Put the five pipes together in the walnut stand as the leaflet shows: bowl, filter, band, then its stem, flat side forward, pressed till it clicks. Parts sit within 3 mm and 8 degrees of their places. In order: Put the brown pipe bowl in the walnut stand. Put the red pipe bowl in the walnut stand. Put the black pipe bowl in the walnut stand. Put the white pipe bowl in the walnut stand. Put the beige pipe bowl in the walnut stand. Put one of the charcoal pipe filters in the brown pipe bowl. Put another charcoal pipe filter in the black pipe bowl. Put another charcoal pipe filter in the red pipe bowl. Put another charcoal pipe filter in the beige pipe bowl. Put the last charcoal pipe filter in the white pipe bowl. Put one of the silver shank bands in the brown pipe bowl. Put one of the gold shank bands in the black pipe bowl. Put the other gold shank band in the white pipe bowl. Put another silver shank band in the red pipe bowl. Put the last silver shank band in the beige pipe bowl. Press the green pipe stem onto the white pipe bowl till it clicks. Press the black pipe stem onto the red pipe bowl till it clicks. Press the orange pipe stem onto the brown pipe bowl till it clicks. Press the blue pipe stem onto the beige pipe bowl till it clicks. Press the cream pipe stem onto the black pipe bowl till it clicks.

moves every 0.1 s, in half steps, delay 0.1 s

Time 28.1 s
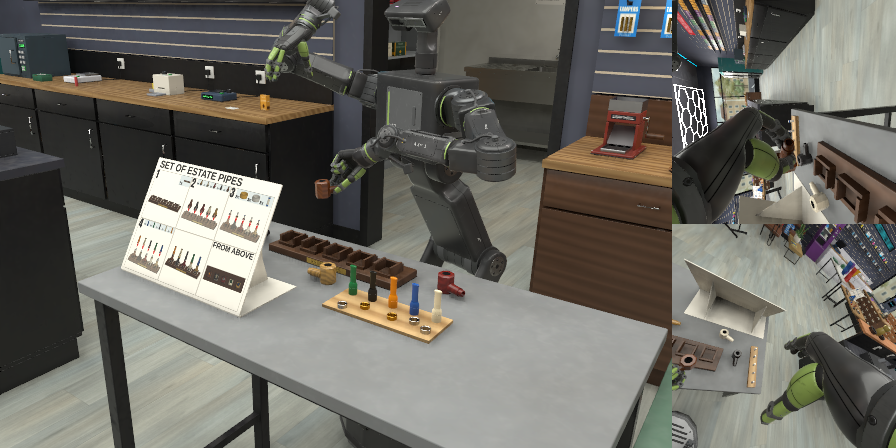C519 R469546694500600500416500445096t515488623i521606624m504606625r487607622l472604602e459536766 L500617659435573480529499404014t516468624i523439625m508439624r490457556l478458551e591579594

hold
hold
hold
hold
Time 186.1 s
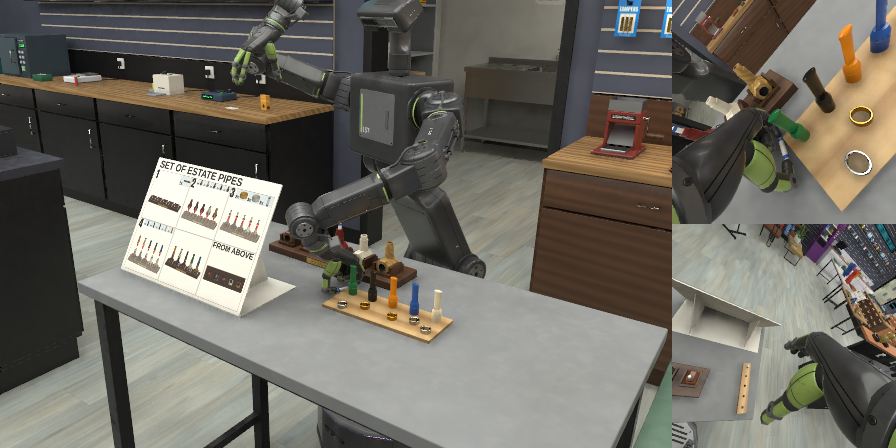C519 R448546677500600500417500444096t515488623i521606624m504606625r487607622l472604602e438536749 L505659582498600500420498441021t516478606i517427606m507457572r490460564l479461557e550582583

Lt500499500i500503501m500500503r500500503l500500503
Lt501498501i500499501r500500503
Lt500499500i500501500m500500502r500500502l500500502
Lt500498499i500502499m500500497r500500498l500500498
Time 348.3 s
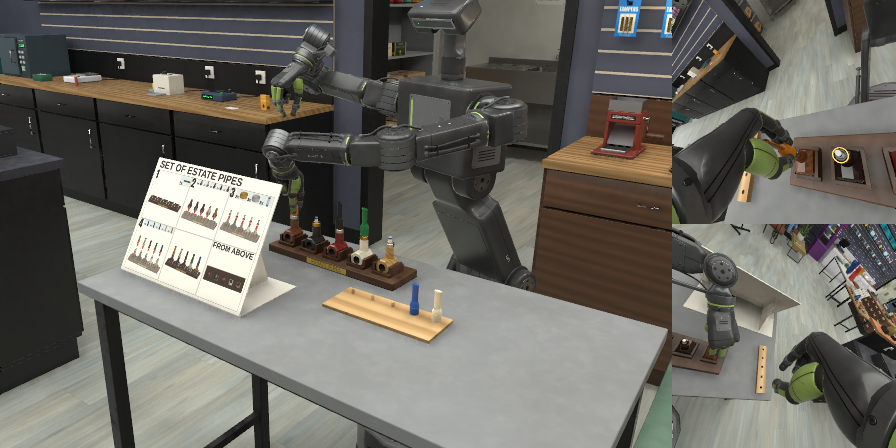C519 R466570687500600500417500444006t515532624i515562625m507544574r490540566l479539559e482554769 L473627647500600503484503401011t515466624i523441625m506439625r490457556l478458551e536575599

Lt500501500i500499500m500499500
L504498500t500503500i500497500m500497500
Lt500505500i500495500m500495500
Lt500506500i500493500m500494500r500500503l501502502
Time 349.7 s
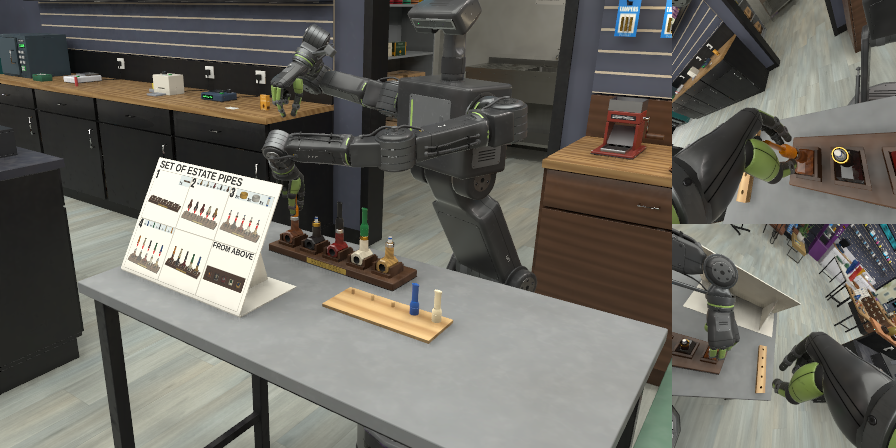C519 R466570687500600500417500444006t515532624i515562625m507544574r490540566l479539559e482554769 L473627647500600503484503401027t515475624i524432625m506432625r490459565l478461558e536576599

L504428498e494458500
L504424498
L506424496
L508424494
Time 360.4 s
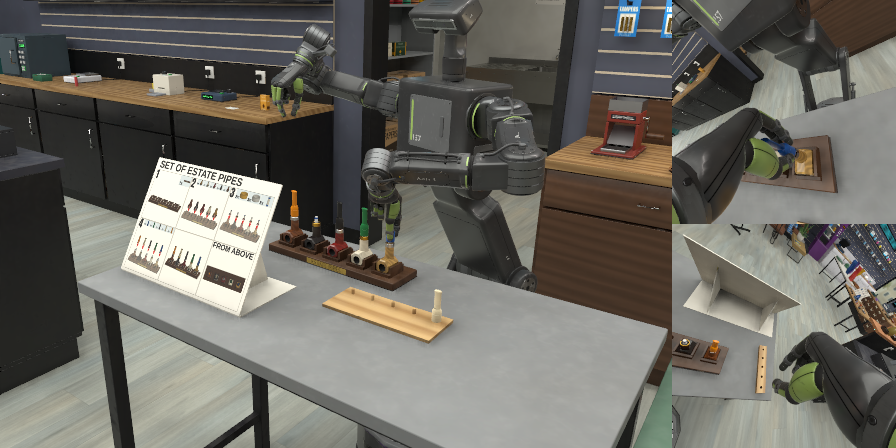C519 R467570687500600500417500444006t515532624i515562625m507544574r490540566l479539559e482554769 L534627598502600503477504403010t515465623i523441625m505439625r490458556l478458551e595576554

L502502500
L502504500
L502506500
L502508500
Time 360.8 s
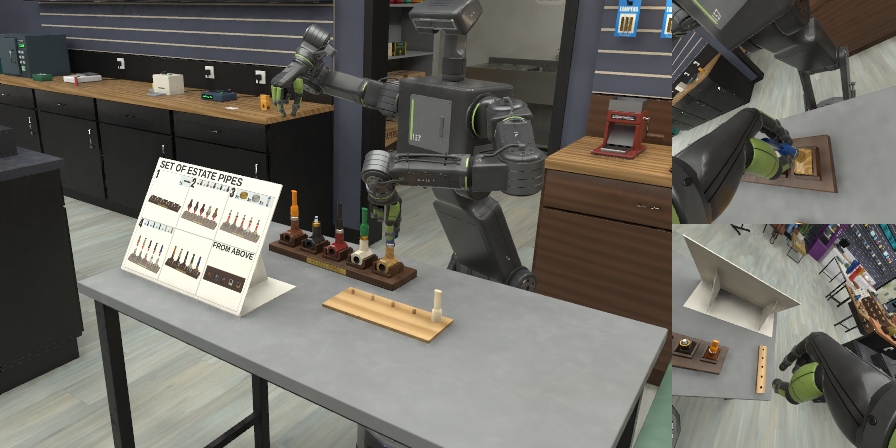C519 R467570687500600500417500444006t515532624i515562625m507544574r490540566l479539559e482554769 L534628598502600503477504403010t515465623i523441625m505439625r490458556l478458551e595576554

hold
hold
L504500500
L504496500t500483494r500499500
L504492500
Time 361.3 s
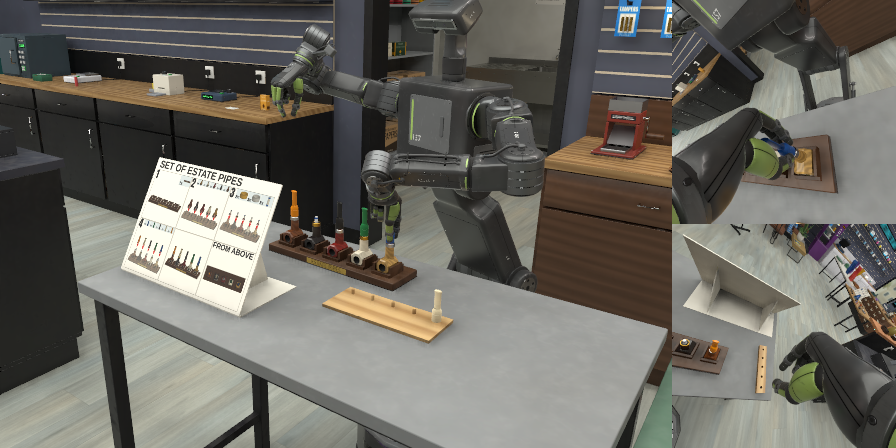C519 R466570687500600500417500444006t515532624i515562625m507544574r490540566l479539559e482554769 L534628598502600503477504403010t515465623i523441625m505439625r490458556l478458551e595576554

L502488500
hold
hold
hold
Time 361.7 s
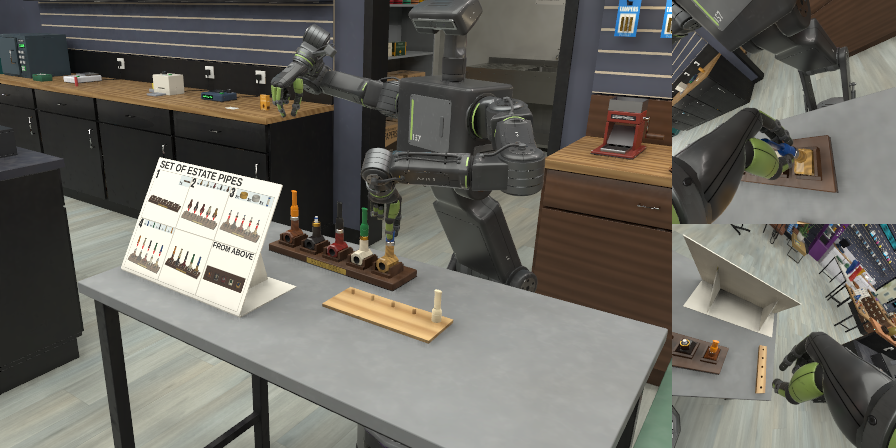C519 R467570687500600500417500444006t515532624i515562625m507544574r490540566l479539559e482554769 L534627598502600503477504403010t514465623i523441625m505439625r490457556l478458551e595576554

hold
L502502500
L502504500t501487496i499507498m500507498
L504504500t500496499i500502499m500502499
Lt500501500i500499500m500499500
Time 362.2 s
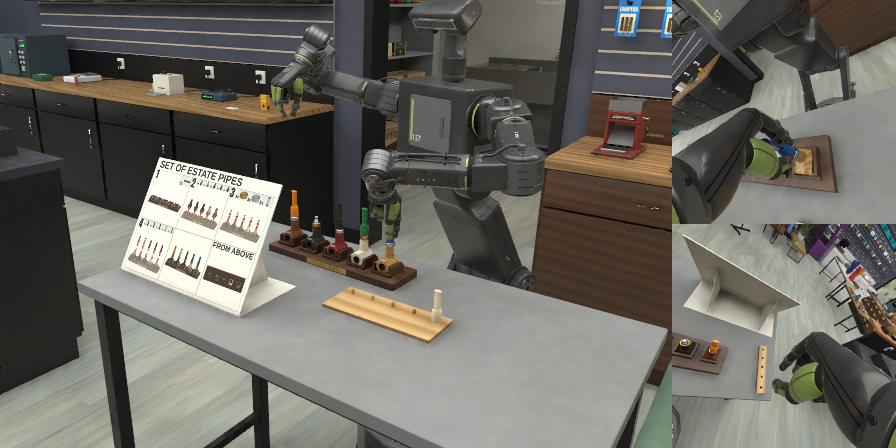C519 R467570687500600500417500444006t515532624i515562625m507544574r490540566l479539559e482554769 L534628598502600503477504403011t514466624i524441625m505438625r490457556l478458551e595576554

Lt500503500i500497500m500497500
Lt500505500i500495500m500495500
hold
Li500496500r500500501l500500501
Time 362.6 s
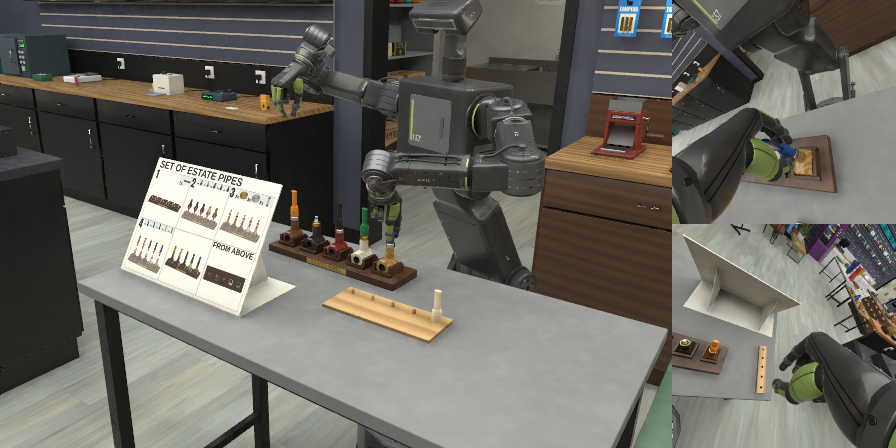C519 R467570687500600500417500444006t515532624i515562625m507544574r490540566l479539559e482554769 L534628598502600503477504403019t514470624i524437625m505435625r490457556l478458551e595576554

Lt501502500i500497500r500501502l500502504
Lt501502500m501500500r500502506l500501503
Lr500501504l501502505
Li500499500l500500503
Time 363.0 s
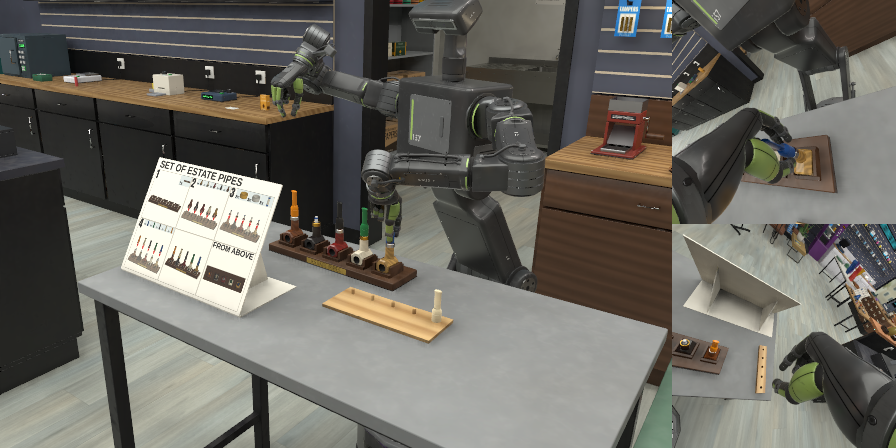C519 R467570687500600500417500444006t515532624i515562625m507544574r490540566l479539559e482554769 L534628598502600503477504403024t515472624i524434625m506433625r490459560l478459554e595576554

Lr500502503l500500503
Lr500502504l500500502
L502492500t500504500i500496500m500496500
L502468500r500500502
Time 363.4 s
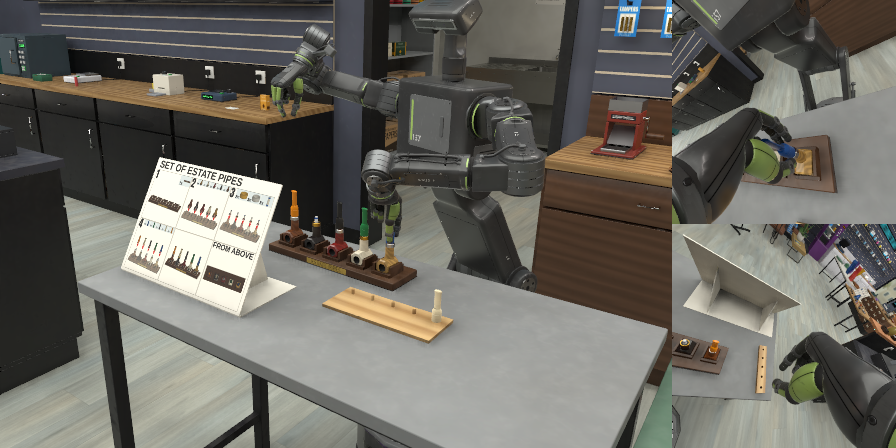C519 R467570687500600500417500444006t515532624i515562625m507544574r490540566l479539559e482554769 L535628598502600503477504403025t515473624i524433625m506433625r490461564l478460558e595576554

L502442500r500499501l500500501
L504428498500498500500r500499501e502464496
L506424492500496500500
L510426474500492500500l501501501
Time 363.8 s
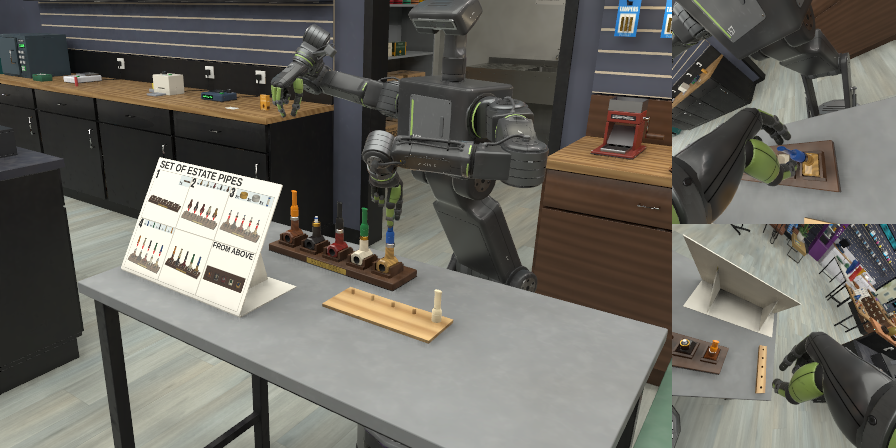C519 R467570687500600500417500444006t515532624i515562625m507544574r490540566l479539559e482554769 L535613597502600503478503403032t515477624i524429625m506429625r490460566l478460559e596570553

L517436456498486500500
L527472432498478500500
L536510413500470500500
L538534405500468500500
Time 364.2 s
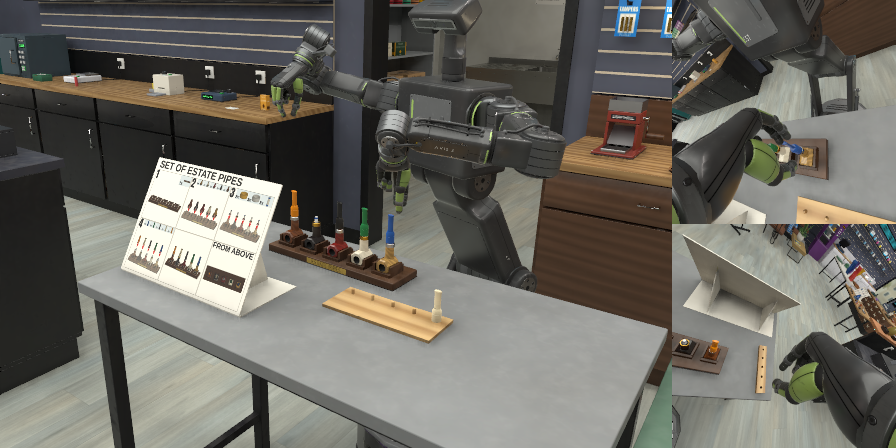C519 R466570687500600500417500444006t515532624i515562625m507544574r490540566l479539559e482554769 L539606586501600503490503400033t515477624i524429625m506429625r490460566l479461560e603567552

L536542407498470502500
L534544409496470502500e556502505
L534544411496470500500
L534546411498470500500
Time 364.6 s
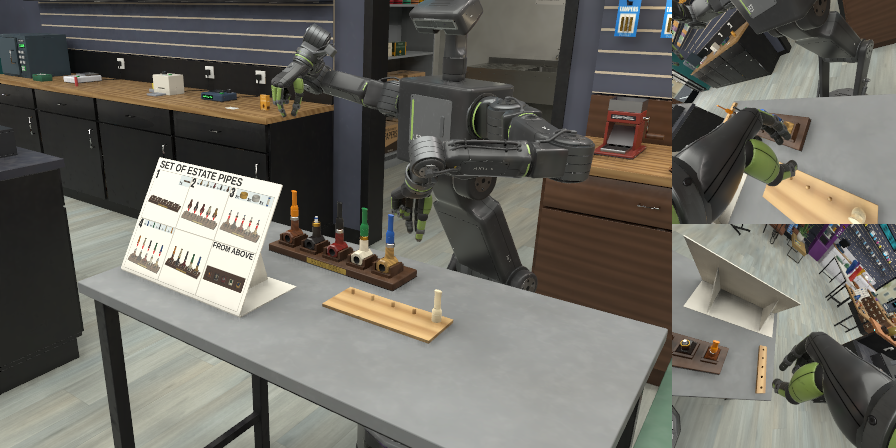C519 R467569686500600500417500444006t515532624i515562625m507544574r490540566l479539559e482554769 L546615565500600502515502401033t515477624i524429625m506429625r490460566l479461560e617569553

L533550415498470500500
L529556422498474500500
L525564434498478500500
L519568454496484500500
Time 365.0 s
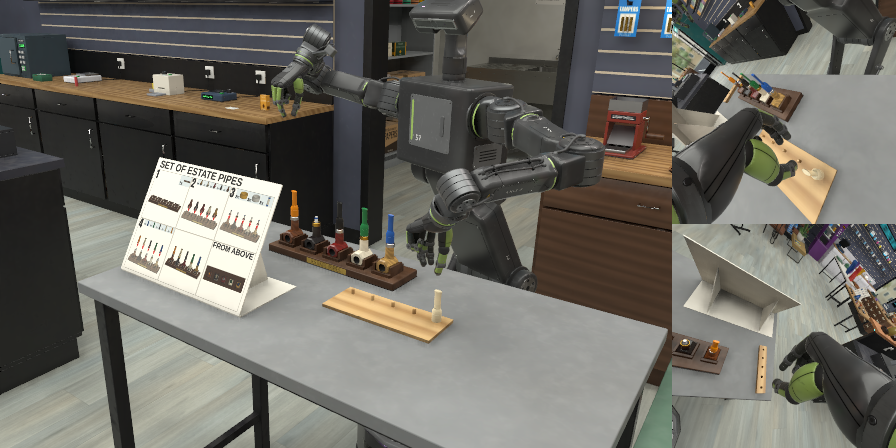C519 R467570686500600500417500444006t515532624i515562625m507544574r490540566l479539559e482554769 L553627547500600502535502406033t515477624i524429625m506429625r490460566l479461560e623571554

L512568474496492500500
L506554490498496500500
L502534500
L500514502
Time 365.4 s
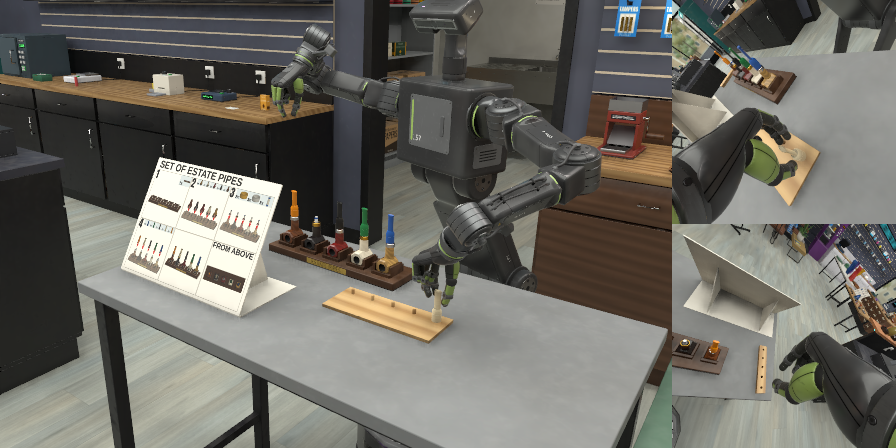C519 R467570686500600500417500444006t515532624i515562625m507544574r490540566l479539559e482554769 L555641541500600501541501409033t515477624i524429625m506429625r490460566l479461560e623575555

L502502502
hold
hold
hold
hold
